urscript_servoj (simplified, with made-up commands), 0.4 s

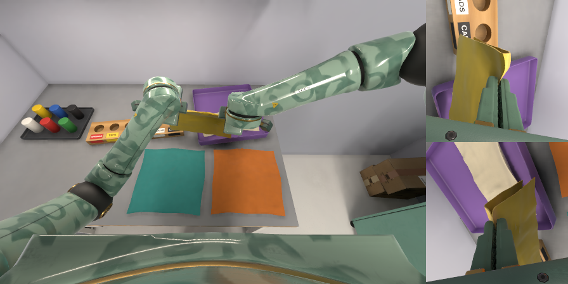R joints 99 19 -120 110 -158 77 7, 497 -56 978, 59 6 -81, -80 15 -58, 2. L joints 32 11 -35 108 42 -119 -22, 530 127 980, 59 6 -80, 80 -15 58, 2. Torso joints 396. Base. Head 0 57. Camera 117 1 1419, 54 0 -84, 0 -100 0
right: servoj([1.7325, 0.3354, -2.1020, 1.9252, -2.7647, 1.3381, 0.1157])
right: rq_move(250)
left: servoj([0.5657, 0.1900, -0.6047, 1.8802, 0.7295, -2.0773, -0.3902])
left: rq_move(250)
set_torso([0.396])
set_base([0.000, 0.000, 0.0000])
set_head([0.0002, 1.0007])

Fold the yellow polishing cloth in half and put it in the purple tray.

right: servoj([1.7262, 0.4737, -2.1206, 1.8540, -2.7410, 1.0754, -0.0519])
right: rq_move(255)
left: servoj([0.6070, 0.0577, -0.6595, 1.7449, 0.5578, -2.0963, -0.2272])
left: rq_move(251)
set_base([0.000, 0.000, -0.0001])
